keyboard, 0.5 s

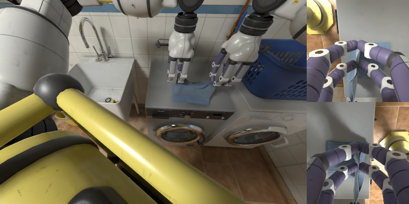R 367 372 450, 0 100 1, -6 1 -100, 0, tips 29 -8 235, 29 10 235, -29 13 235, -29 -12 235. L 123 374 481, 0 100 0, 6 0 100, 0, tips 29 8 235, 29 -10 235, -29 -13 236, -29 12 236. Camera 1401, 0 78 63, 100 0 0

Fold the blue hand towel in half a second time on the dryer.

R> a1 r17 s29 L> a2 r17 s29
